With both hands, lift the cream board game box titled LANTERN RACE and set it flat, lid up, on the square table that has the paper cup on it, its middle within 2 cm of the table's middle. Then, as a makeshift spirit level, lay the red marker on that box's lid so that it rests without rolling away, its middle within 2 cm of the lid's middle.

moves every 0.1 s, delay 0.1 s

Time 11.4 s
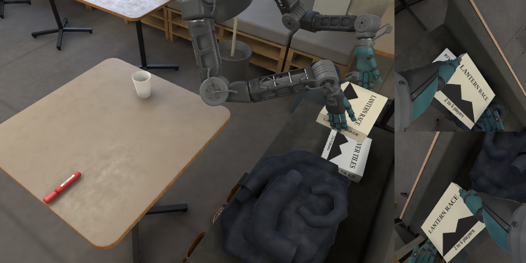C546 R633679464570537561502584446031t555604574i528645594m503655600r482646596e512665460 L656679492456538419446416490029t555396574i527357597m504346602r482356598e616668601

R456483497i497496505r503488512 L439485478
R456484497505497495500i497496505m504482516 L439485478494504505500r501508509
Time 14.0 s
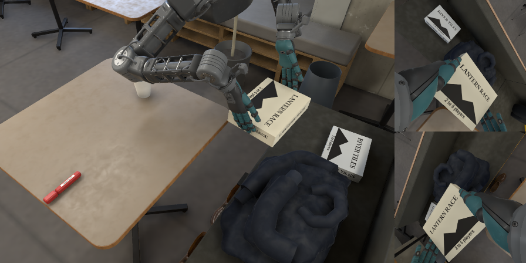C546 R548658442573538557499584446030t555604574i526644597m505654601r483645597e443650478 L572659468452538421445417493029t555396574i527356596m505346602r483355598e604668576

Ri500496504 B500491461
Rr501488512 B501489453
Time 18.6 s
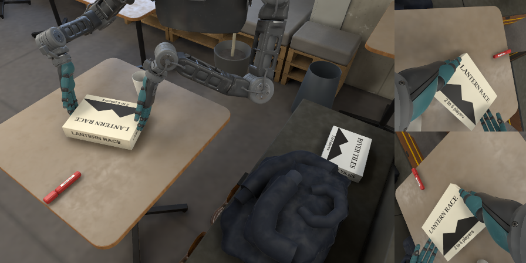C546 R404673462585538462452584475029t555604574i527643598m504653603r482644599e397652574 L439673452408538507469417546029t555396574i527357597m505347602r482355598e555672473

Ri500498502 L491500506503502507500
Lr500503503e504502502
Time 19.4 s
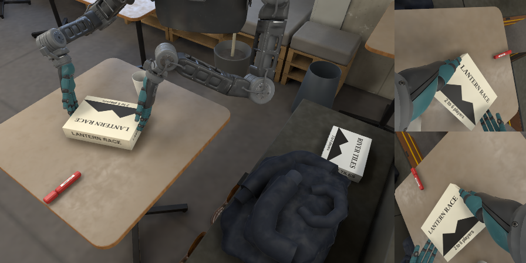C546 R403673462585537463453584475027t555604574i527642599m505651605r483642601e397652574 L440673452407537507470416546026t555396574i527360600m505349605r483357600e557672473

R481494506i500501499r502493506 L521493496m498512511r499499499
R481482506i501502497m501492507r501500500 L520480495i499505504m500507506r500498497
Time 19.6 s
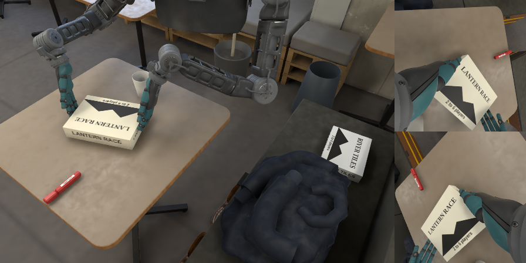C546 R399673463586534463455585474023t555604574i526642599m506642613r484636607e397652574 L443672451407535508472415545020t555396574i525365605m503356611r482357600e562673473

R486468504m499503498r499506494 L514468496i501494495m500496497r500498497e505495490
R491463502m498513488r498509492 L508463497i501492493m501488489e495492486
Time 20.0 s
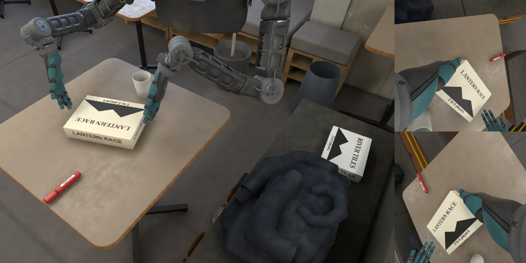C546 R394660465587533464457586473025t556604574i527642599m505646609r483643600e393650572 L448659449406532509475414544025t556396574i526360600m503352608r482355598e561671469

hold
R501499500500500499500
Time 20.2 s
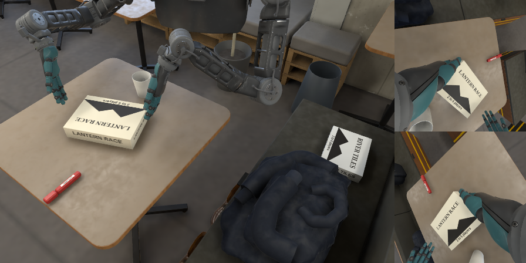C546 R393656465587533464457586473028t555604574i527641600m504652603r483645598e392649571 L449656450406532509475414544029t555396574i526357597m504347603r482355597e560670468

hold
hold
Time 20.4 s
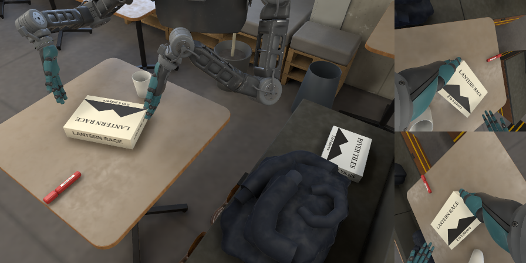C546 R394656465588532464457586473028t555604574i527641600m504653602r483645597e392649571 L449656450406532510475414544029t555396574i527356597m504347602r482355597e560670469

Rt509494503i500499501m500499501r500499501
Rt522470519i499488511m501489510r501479516 L500500500
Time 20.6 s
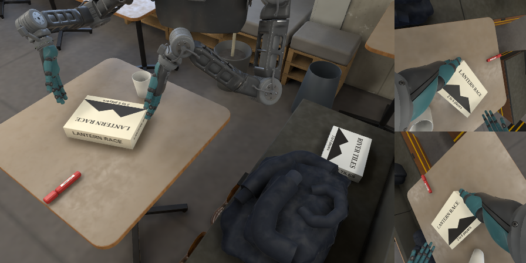C546 R394656465588532464457586473028t556604574i526641600m504653602r483645597e392649571 L449656450406532510475414544029t555396574i527356597m504347602r482355597e560670469

Rt516441537i498478518m501477518r503433521
Rt483417545i498471519m502463519r506404488
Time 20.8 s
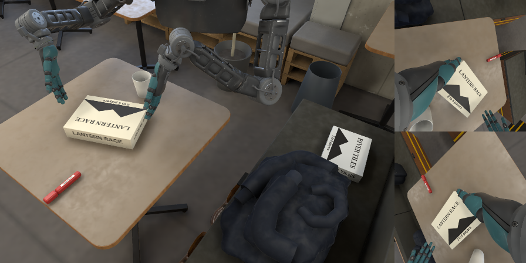C546 R394656465588532464457586473033t566595580i526636606m505650606r483639603e392649571 L449656450406532510475414544029t555396574i527356597m504347602r482355597e560670469

Rt445415531m501466512r506424453
Rt445443513i499489505
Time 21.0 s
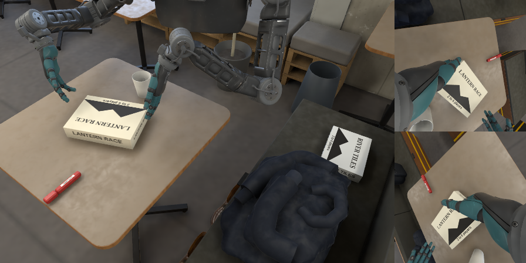C546 R394656465588532464457586473069t563532619i524612622m506620623r488555605e392649571 L449656450406532510475414544029t555396574i527356597m504347602r482355597e560670469

Rt469470499m500492501
Rt490488497r501499493
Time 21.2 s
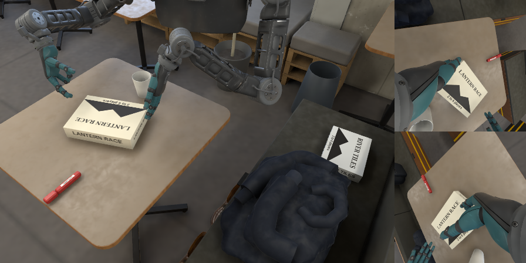C546 R394656465588532464457586473093t529499626i524606624m506609625r489540575e392649571 L449656450406532510475414544029t555396574i527356597m504347602r482355597e560670469

R500501499t494504500i500496501m500494500r500501495
R500501493497495503500t495511501i500488501m500487500 L501499500
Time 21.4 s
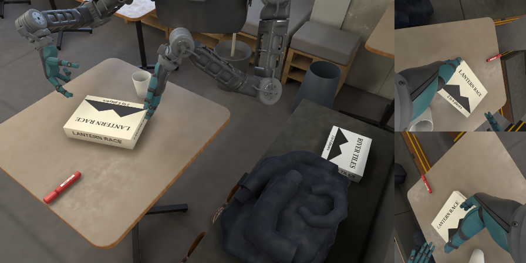C546 R394656465588532464457586473096t519489623i523605624m506607625r490539569e392649571 L449656450406532510475414544029t555396574i527356597m504347602r482355597e560670469

R500502485494489506500t497513500i500487500m500488500 L502497499
R500502477491484508500t499511500i500489500m500488500 L502495498
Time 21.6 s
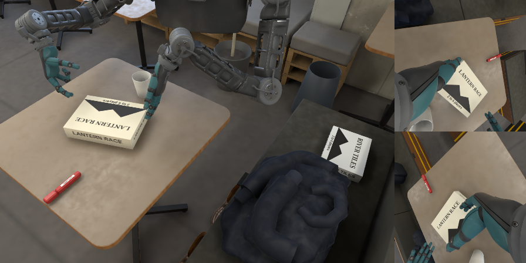C546 R394657463588533467457584468084t515498625i523596626m506598625r490541566e390649569 L449656450406532510475414544029t555396574i527356597m504347602r482355597e560670468

R501503472489481509500t500511500i500489500m500488500 L503495498
R501503468487478511500t500513500i500488500m500488500 L504495499
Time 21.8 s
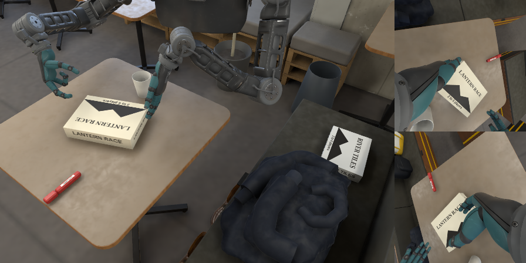C546 R394657458590537476456579457071t515504624i523590625m506591625r490541566e385648563 L450655449406532509475414544029t555396574i527356597m504347602r482355597e560670468

R502503466486476512500t500501500i500499500m500496500 L504494499
R502503465485476512500t500508500i500498500m500497500r500500499 L504493499
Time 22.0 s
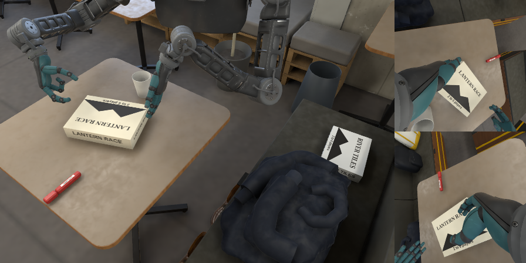C546 R394658452590543488459571442055t515512625i523582625m506583625r490541566e380645556 L451654449406532510475414544029t555396574i527356597m504347602r482355597e560670468

R502503465485476512500t500501500i500496500m500496500r500499500 L504493499
R503504465485476513500t500503500i500495500m500495500 L505494499
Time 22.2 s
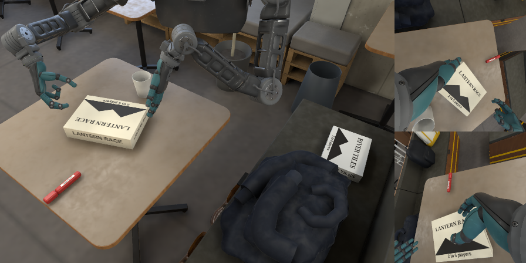C546 R395659445587550499465560428054t515514625i523583626m506582625r490541565e376643548 L451652449406532509475414544029t555396574i527356597m504347602r482355597e560670467

R504504465485476513500t500503500i500499500m500498500r500500501 L505495499
R504503466486475512500t501517497i500493499m500493498r500501498 L504495499
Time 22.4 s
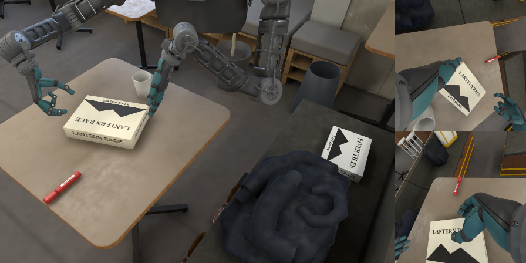C546 R395661438581558509474549417050t515514625i523579626m506579625r490540566e373641540 L452651449406532509475414544029t555396574i527356597m504347602r482355597e560669467

R504503466486475512500t500503500i500497500m500498500r501500500 L504494499
R504503466485475513500t500496500i501500500m500500501r500500501 L504493499
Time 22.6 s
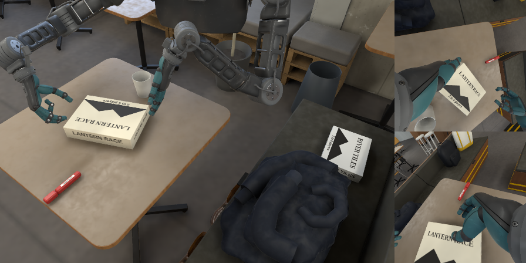C546 R395661431573566517487539409037t516524624i523576625m506576624r490541565e372640531 L453650449406532509475414544029t555396574i527356597m504347602r482355597e560669467

R505503466485476513500i500503500 L505493499
R505503466485475512500 L505494499
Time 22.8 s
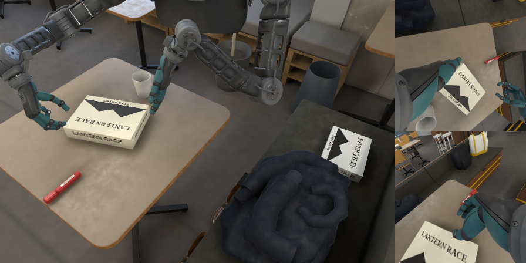C546 R396662424563575522501528404043t515518624i524577625m506577625r490540566e374641522 L454648448406532509475414544029t555396574i527356597m504347602r482355597e560669466

R505503466485475512500 L504494499
R505504467485475513500 L504494499
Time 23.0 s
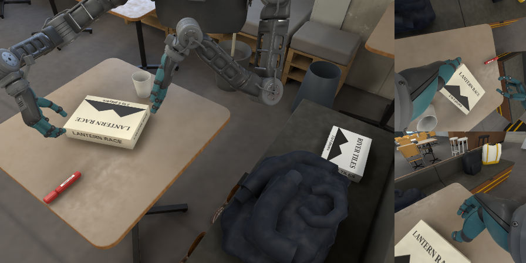C546 R396663417552582524517518403046t515516624i523578625m506577626r490540566e376642512 L455647448406532509475414544029t555396574i527356597m504347602r482355597e560669466

R505504468485475513500 L504493499
R505504469485475513500 L504494499e502497494
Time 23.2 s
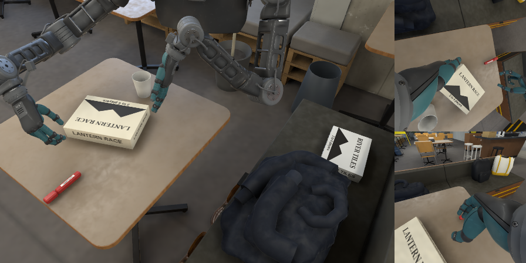C546 R397664411542587524529512405046t515516624i523578625m506577626r490540566e377642508 L456646448406532509475414544029t555396574i527356597m504347602r482355597e560669466

R505504469485475512500 L504494499e502497494
R504506469485475512500 L504494499
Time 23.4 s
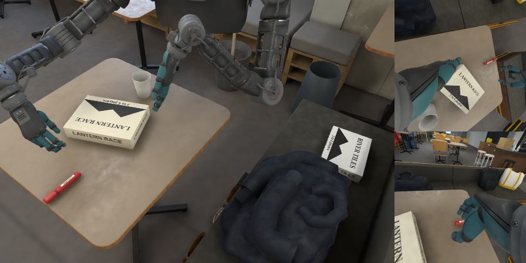C546 R397666403527594519549504413046t515516624i523578625m506577626r490540566e382641497 L457644448406532509475414544029t555396574i527356597m504347602r482355597e561668464

R504509470486476513500 L504493499
R504513472486476512500 L504494499e502496495
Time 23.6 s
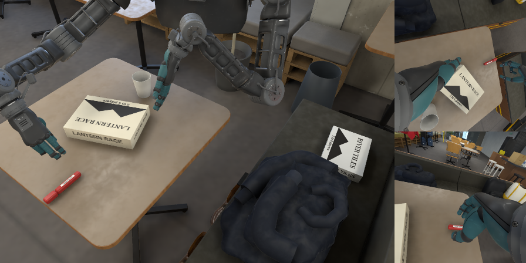C546 R398667397518597515561501421046t515516624i523578625m506577626r490540566e383640494 L458643447406532509475414544029t555396574i527356597m504347602r482355597e561668464

R503517474487478511500 L505494499e505494492
R502524478491486508500 L505493498e506493490
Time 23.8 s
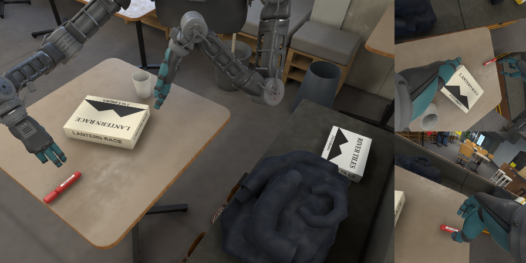C546 R398670390505600505576499436046t515516624i523578625m506577626r490540566e388638485 L459642447406532509475414544029t555396574i527356597m504347602r482355597e562666462

R502530484 L505493498e506493489
R501530491499499501500 L504494499e504495492
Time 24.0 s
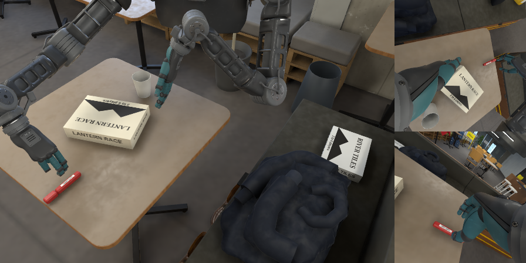C546 R398674386501600501581500442046t515516624i523578625m506577626r490540566e389638484 L459640447406532509475414544029t555396574i527356597m504347602r482355597e562665461

R500526497 L503495500
R499515500
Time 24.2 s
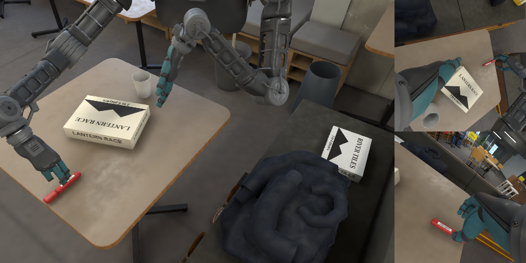C546 R398682383500600500582500442046t515516624i523578625m506577626r490540566e392640482 L461639446406532509475414544029t555396574i527356597m504347602r482355597e563664459

L500499500
R500500500
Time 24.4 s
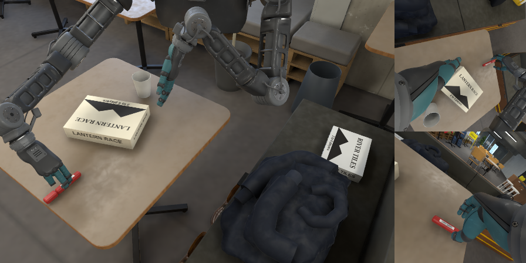C546 R398685383500600500582500442046t515516624i523578625m506577626r490540566e393640482 L461638447406532509475414544029t555396574i527356597m504347602r482355597e563664459

hold
Rt500502500i500497500m500498499
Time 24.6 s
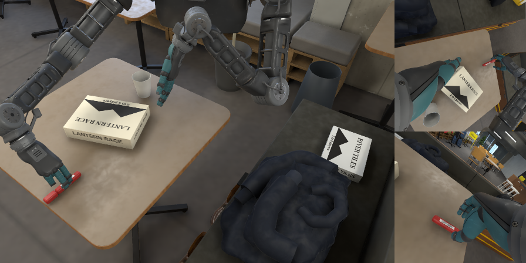C546 R398685383500600500582500442046t515516624i523578625m506577626r490540566e393640482 L461638446406532509475414544029t555396574i527356597m504347602r482355597e563664459

R500505500t500506500i500498500m500497499r500500499
R501511499t500502500i500498500m500498500
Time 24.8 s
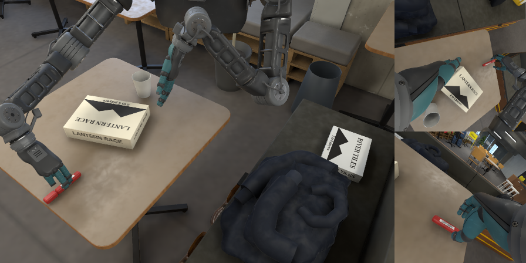C546 R398685383500600500582500442044t515517624i523576625m506576625r490540566e393640482 L461638446406532510475414544029t555396574i527356597m504347602r482355597e563664459

R501515500500500499500t500505500i500498500m500498500
R501517500t500499500i500499500m500500501
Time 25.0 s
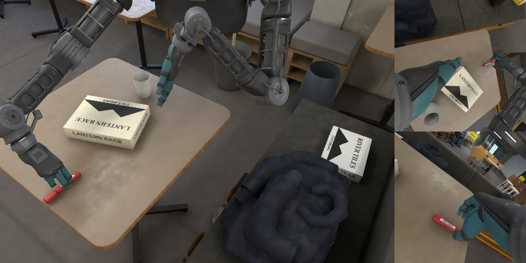C546 R399688383500600500582500442040t515520624i523576625m506575625r490540566e394641481 L461638446406532509475414544029t555396574i527356597m504347602r482355597e563664459

R500516500m500501500r500500501
R500514500
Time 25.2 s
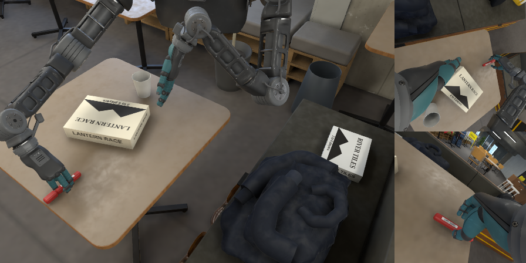C546 R399691383501600500582499442039t515520624i523575625m506575626r490540565e395642481 L461638446406532509475414544029t555396574i527356597m504347602r482355597e563664459

R500510500
R500508500
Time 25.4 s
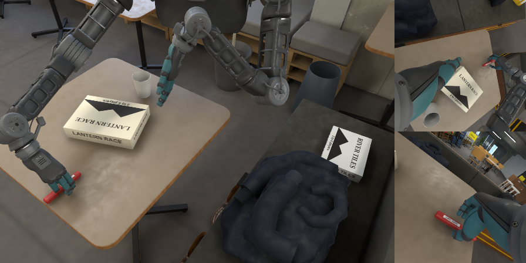C546 R399694383501600500582499442041t515519624i523575625m506575625r490540566e395642481 L461638446406532509475414544029t555396574i527356597m504347602r482355597e563664459

R500504500
hold
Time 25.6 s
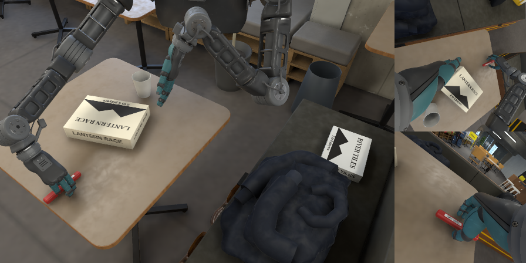C546 R399695383501600500582499442041t515519624i523575625m506575625r490540566e396642481 L461638446406532509475414544029t555396574i527356597m504347602r482355597e563664459

hold
Rt500510500i500490500m500490500
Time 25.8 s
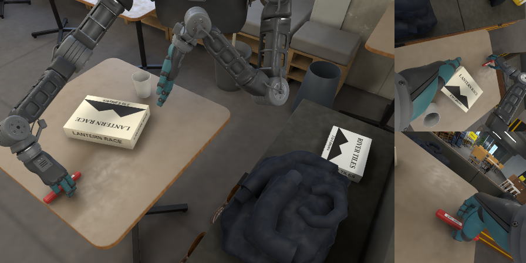C546 R399695383500600500582500442041t515519624i523575625m506575625r490540566e396642481 L461638446406532509475414544029t555396574i527356597m504347602r482355597e563664459

Rt500512500i500489500m500488500
Rt500512500i500488500m500488500
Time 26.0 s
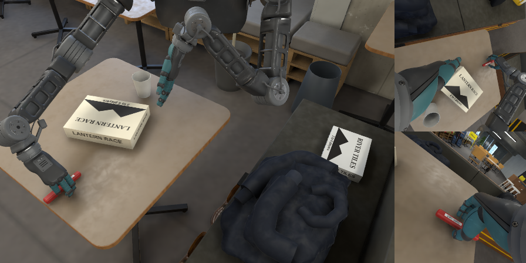C546 R398695383500600500582500442027t515525625i523567625m506567625r490540566e395642481 L461638446406532510475414544029t555396574i527356597m504347602r482355597e563664459

Rt500511500i500495500m500495500
Rt500504500i500495500m500495500
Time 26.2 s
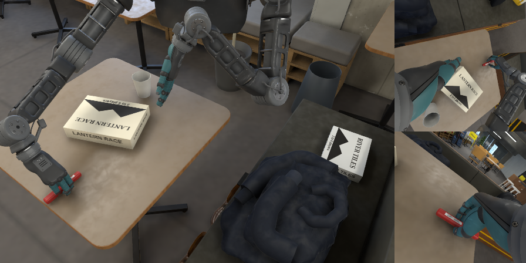C546 R398695383500600500582500442017t515530625i523562625m506562625r490540566e395642481 L461638446406532510475414544029t555396574i527356597m504347602r482355597e563664459

Rt500505500i500496500m500496500
Rt500506498i500498499m500498499r500500499
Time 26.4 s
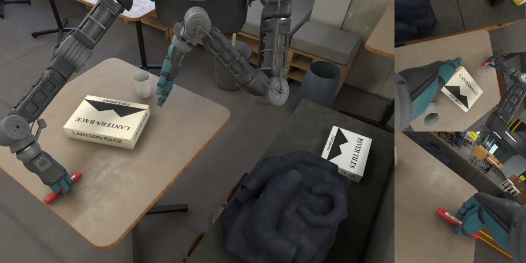C546 R398695383500600500582500442016t515530625i524561626m506561626r490540566e395642481 L461638446406532509475414544029t555396574i527356597m504347602r482355597e563664459

Rt501513496i499496498m500497498r500500497
Rt501519493i499494497m500494496
Ri499492498r500500497
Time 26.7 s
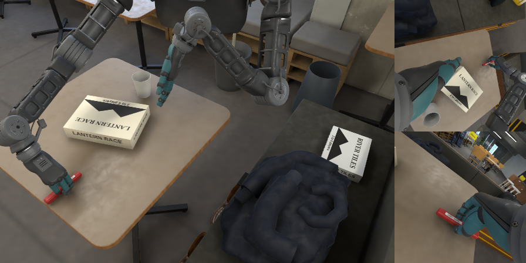C546 R398695383500600500582500442014t515532624i524561625m506561625r490540564e395642481 L461638446406532509475414544029t555396574i527356597m504347602r482355597e563664459

Ri499491498m500492497r500500497
hold
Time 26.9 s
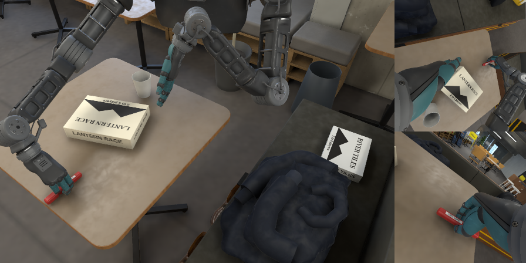C546 R398695383500600500582500442013t515533624i524561625m506561625r490540563e395642481 L461638446406532509475414544029t555396574i527356597m504347602r482355597e563664459

Rt502516495r500500497
hold
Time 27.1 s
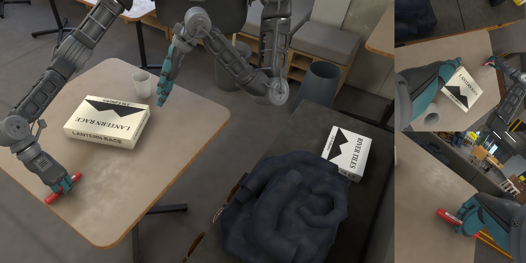C546 R398695383500600500582500442013t515533624i524560625m507561625r490540561e396642481 L461638446406532509475414544029t555396574i527356597m504347602r482355597e563664459

Rm499492497r500501497
R501498501
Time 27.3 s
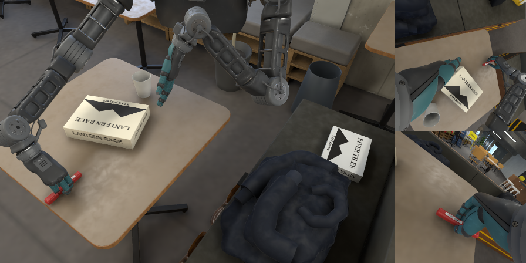C546 R398695383501600500582499442013t515532624i524560625m507561625r490541559e396642481 L461638446406532509475414544029t555396574i527356597m504347602r482355597e563664459

R501491501
R500481500i498492497r500501498
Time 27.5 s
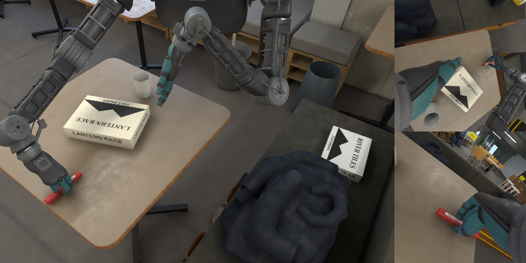C546 R399695383501600500582500442013t515532624i524560626m506561625r490541558e395642481 L461638446406532509475414544029t555396574i527356597m504347602r482355597e563664459

R499473499
R500467500
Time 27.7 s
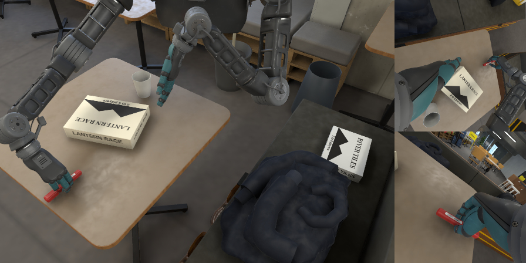C546 R399690383500600500582500442013t515532624i523560625m506560625r490542557e394641482 L461638446406532510475414544029t555396574i527356597m504347602r482355597e563664459

R501462504
R504464513
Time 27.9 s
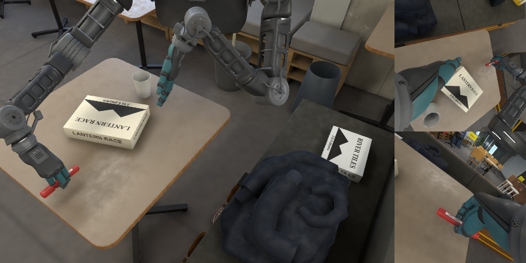C546 R399683384500600500582500442013t515532624i523560625m506560625r490542556e392640482 L461638446406532510475414544029t555396574i527356597m504347602r482355597e563664459

R509473529e480505528
R513485542e476509540
